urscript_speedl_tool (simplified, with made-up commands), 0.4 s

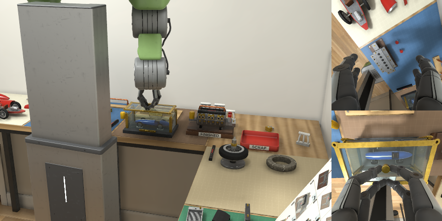R -73 605 1765, 0 100 0, 97 0 -25, 12, tips 18 -15 146, 18 13 146, -18 4 146, -18 -7 146. L -582 525 1959, 0 100 0, 72 0 70, 126, tips 18 74 147, 18 -74 147, -18 -74 147, -18 74 147. Base. Camera 733, 0 34 94, 100 0 0

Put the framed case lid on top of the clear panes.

right: speedl(in_tool([-0.001, 0.000, 0.006, 0.00, 0.00, 0.00]), a=5)
right: rq_move(255)
right: set_thumb([0.000, 0.000, 0.000])
right: set_index([0.000, 0.000, 0.000])
right: set_middle([0.000, 0.000, 0.000])
right: set_ring([0.000, 0.000, 0.000])
left: speedl(in_tool([0.000, 0.000, 0.000, 0.00, 0.00, 0.00]), a=5)
left: rq_move(0)
left: set_thumb([0.000, 0.000, 0.000])
left: set_index([0.000, 0.000, 0.000])
left: set_middle([0.000, 0.000, 0.000])
left: set_ring([0.000, 0.000, 0.000])
set_base([0.000, 0.000, 0.000])
